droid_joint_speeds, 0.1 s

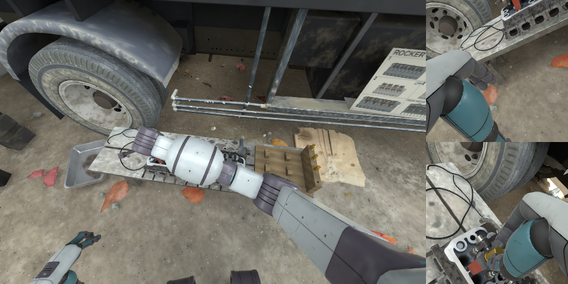R joints 72 5 -63 92 4 -81 52, 694 221 528, 0 -1 -100, 97 23 0, 0, tips 22 44 152, 24 73 154, 9 56 78. L joints -28 31 25 135 30 -37 10, 282 423 493, 0 0 -100, -100 0 0, 119, tips 21 13 152, 30 -130 154, 6 -130 154. Torso joints 254. Base. Head -6 55. Camera 257 -7 1190, 57 -6 -82, -10 -100 0

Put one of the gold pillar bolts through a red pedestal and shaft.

[-0.01, -0.02, -0.01, -0.03, -0.02, 0.02, 0.01, 1.00, 0.000, 0.000, 0.000, 0.000, 0.000, 0.000, 0.000, 0.000, 0.000, 0.00, 0.00, 0.00, 0.00, 0.00, 0.00, 0.00, 0.00, 0.000, 0.000, 0.000, 0.000, 0.000, 0.000, 0.000, 0.000, 0.000, 0.000, 0.000, 0.000, 0.00, 0.00, 0.00]
